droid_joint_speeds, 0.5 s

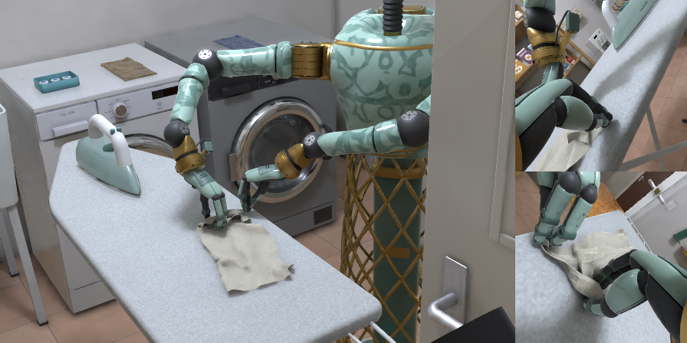R joints 103 82 51 89 -46 -44 -78, 368 -328 896, 6 0 -100, 54 84 3, 27, tips 13 19 105, 18 59 105, 3 59 105. L joints 70 -23 73 72 29 34 -120, 286 -275 898, 9 -29 -95, -34 89 -31, 0, tips 9 -41 103, 16 -43 106, 4 -41 107. Torso joints 729. Camera 1613 223 1642, -85 -30 -42, -31 95 -6

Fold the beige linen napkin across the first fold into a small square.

[0.04, 0.22, 0.02, -0.03, -0.03, -0.18, -0.15, 0.66, 0.000, 0.000, 0.000, 0.000, 0.000, 0.000, 0.000, 0.000, 0.000, 0.00, 0.00, 0.00, 0.00, 0.00, 0.00, 0.00, 1.00, 0.000, 0.000, 0.000, 0.000, 0.000, 0.000, 0.000, 0.000, 0.000, 0.000]
